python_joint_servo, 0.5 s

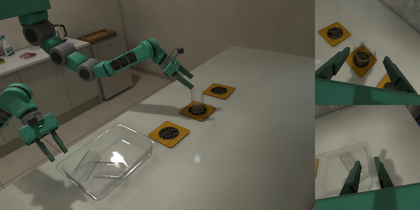R joints -15 11 30 84 18 -96 -138, 651 -109 1216, 71 0 -70, 0 -100 0, 36. L joints 19 45 2 68 12 -82 -141, 728 535 1225, 60 41 -68, 56 -83 0, 96. Torso joints 480. Base. Camera 1298 -303 1731, -59 62 -53, 76 64 -10
right.servo_j([-0.258, 0.186, 0.523, 1.461, 0.323, -1.673, -2.416])
right.gripper.move(0.036)
left.servo_j([0.330, 0.791, 0.027, 1.189, 0.205, -1.438, -2.468])
left.gripper.move(0.096)
torso.move(0.480)
base.move(0.000, 0.000, 0.000)

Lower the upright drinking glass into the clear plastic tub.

left.servo_j([0.349, 0.832, -0.021, 1.084, 0.158, -1.296, -2.513])
left.gripper.move(0.088)
